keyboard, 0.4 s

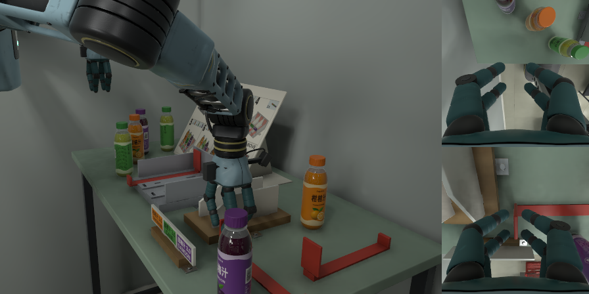R 20 334 666, 0 100 0, 51 0 -86, 18, tips 19 -17 131, 19 17 131, -19 17 131, -19 -17 131. L -379 149 1210, 0 100 0, 50 0 -86, 30, tips 19 23 131, 19 -23 131, -19 -23 131, -19 23 131. Base. Camera 397, 0 27 96, 100 -1 0

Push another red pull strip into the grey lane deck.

R> x11 thumb 0 5 0 index 0 -5 0 middle 0 -5 0 ring 0 5 0
